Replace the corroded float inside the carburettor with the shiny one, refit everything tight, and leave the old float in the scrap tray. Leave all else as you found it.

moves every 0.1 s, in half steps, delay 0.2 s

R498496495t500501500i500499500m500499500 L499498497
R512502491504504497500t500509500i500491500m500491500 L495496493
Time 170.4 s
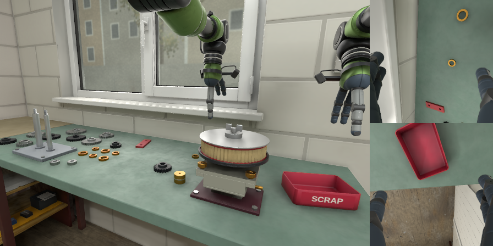C513 R605530379500600500542500591126t500425646i512574647m488574647e586444317 L529524436520588543463548420126t500575645i512426647m488426647e488462347

R533510486509510496500t500512500i500488500m500488500 L488492484
R565522470516522491500t500511500i500489500m500489500 L474486465503500499500
R593526451524534486500t500510499i500490499m500490499 L458478445506500497500
R616524422528548479500t500511500i500489500m500489500 L445472426512500495500
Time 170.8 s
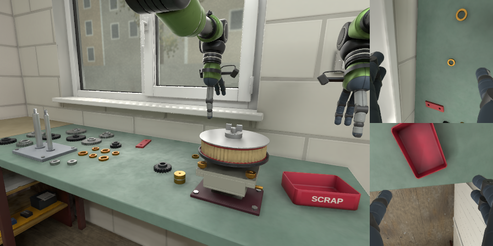C513 R608531378501600502545497589112t500435646i512564647m488564647e586446316 L528524435520588543463548420126t500575645i512426647m488426647e487462346

R625514398532560474500t500511500i500489500m500489500 L435468416518500492500
R625502373534572471500t500512500i500488500m500488500 L431466409523500492500
R614486351534582471500t500511500i500489500m500489500 L426466407524500490500
R595468336534592471500t500511500i500489500m500489500 L427466409524500490500
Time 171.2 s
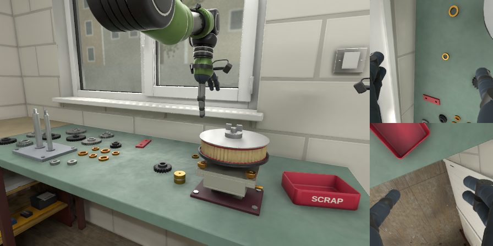C513 R627535367515598516566478572088t500447646i512552647m488552647e589463298 L519519424523584549465555424126t500575645i512426647m488426647e480473333

R572452325532598474500t500511500i500488500m500488500 L429468413520500493500
R544438321530604478500t500512500i500488500m500488500 L439472425516500495500
R519430325530608487500t500512500i500488500m500488500 L453480444511500497500
R494428337530610496500t500504499i500497499m500497499 L470486463508500498500
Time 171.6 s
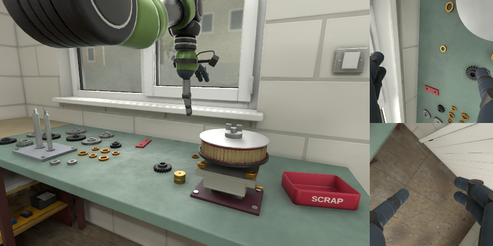C513 R645529336542589518588455516057t500462646i512537647m488537647e580482264 L507513408527575561468566433126t500575645i512426647m488426647e468484308

R473430355530612503500t500517495i500487497m500487497
R455436379530612512500t500504499i500497499m500497499 L493498492
R440446403529612523500t500518495i500486497m500486497
R429456431529608534500t500496502i500502501m500502501
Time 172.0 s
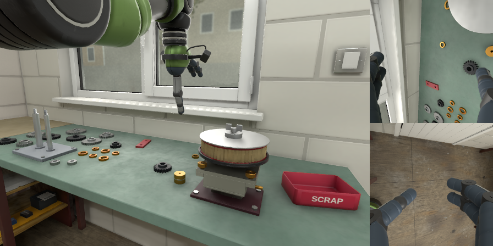C513 R643518310549587503578458454033t500476643i512526645m488526645e566486247 L503511403528572563468569435126t500575645i512426647m488426647e465485302

R420468458530604544500t500495502
R421476482528596549500
R424482501525584550500
R436486513520568547500
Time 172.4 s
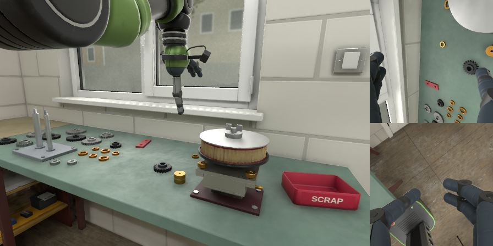C513 R632512301532595495547480414035t500474645i512526646m488526646e559486241 L503512403528572563468569435126t500575645i512426647m488426647e465485302

R450490516515550538500
R465492513511534529500 L498498499
hold
hold
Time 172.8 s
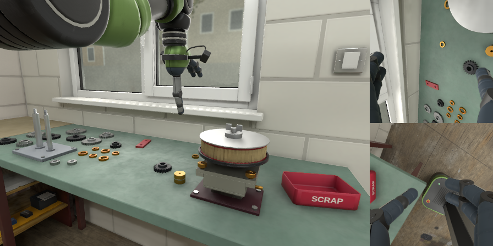C513 R621510304503600499513499401039t500472645i512527646m488527646e556486239 L503512403528572563468569435126t500575645i512426647m488426647e465485302

hold
R498500499
hold
hold
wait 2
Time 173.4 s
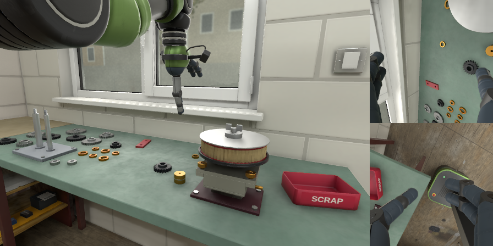C513 R619510304500600500509500400039t500472645i512527646m488527646e556486239 L503512403528572563468569435126t500575645i512426647m488426647e465485302

R497498496 L497498496
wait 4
B500502500
B502507500
B505515500
